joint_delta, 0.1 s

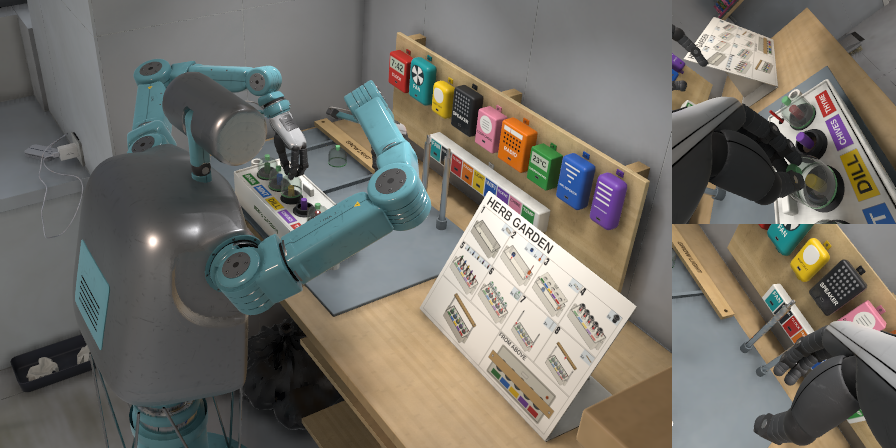R joints 133 20 -90 94 86 -77 58, 557 -6 257, 0 0 -100, 94 33 0, 45, tips 15 17 125, 23 77 125, 6 77 125. L joints 129 72 -99 122 121 -63 -27, 428 210 165, -2 -3 -100, -26 97 -3, 5, tips 15 -36 124, 24 -57 126, 6 -56 125. Torso joints 172. Base. Camera -351 -1320 1193, 42 71 -57, 86 -50 1

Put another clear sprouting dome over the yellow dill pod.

R500500500500500500500501t500500500i500500500m500500500 L486506496502498512493495t501490497i499507498m499504498
